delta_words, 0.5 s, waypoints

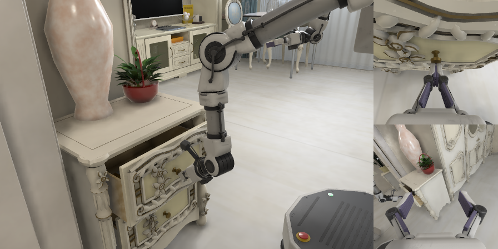R 390 244 1452, -98 14 -14, -10 28 95, 96. L -30 587 876, -50 60 62, 70 -15 70, 0. Camera 687, -1 41 91, 100 3 0

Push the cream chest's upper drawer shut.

R right 0 L left 46 up 1 away 41 tipleft 1 open 1
